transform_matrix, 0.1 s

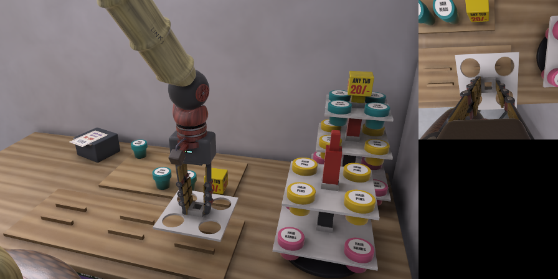R 474 -136 123, 1 -1 -100, 15 -99 1, 35. Base. Camera -122 -487 618, 80 42 -43, 45 -89 -4
matrix: 0.988 0.152 0.006 0.474 0.152 -0.988 -0.005 -0.136 0.005 0.006 -1.000 0.123; gripper: 0.035
base: 0.000 0.000 0.000

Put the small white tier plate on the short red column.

matrix: 0.989 0.150 0.001 0.478 0.150 -0.989 -0.004 -0.144 0.000 0.004 -1.000 0.179; gripper: 0.026
